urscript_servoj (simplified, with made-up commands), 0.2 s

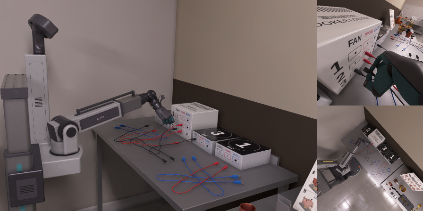R joints -17 100 130 -35 -81 101, 741 105 78, 38 15 -91, 26 -96 -5, 0, tips 18 36 104, 19 59 104, 7 32 70, -8 28 64, -17 31 56. Torso joints 452. Base. Camera -127 -1646 683, 40 89 -24, 92 -40 3
servoj([-0.2999, 1.7508, 0.130, -0.6183, -1.4091, 1.7542])
rq_move(255)
set_thumb([0.018, 0.036, 0.104])
set_index([0.019, 0.059, 0.104])
set_middle([0.007, 0.032, 0.070])
set_ring([-0.008, 0.028, 0.064])
set_little([-0.017, 0.031, 0.056])
set_torso([0.452])
set_base([0.000, 0.000, 0.0000])

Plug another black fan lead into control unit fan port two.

set_thumb([0.020, 0.042, 0.101])
set_index([0.020, 0.052, 0.099])
set_middle([0.007, 0.033, 0.069])
set_ring([-0.008, 0.028, 0.063])
set_little([-0.016, 0.031, 0.057])
set_base([0.000, 0.000, 0.0001])
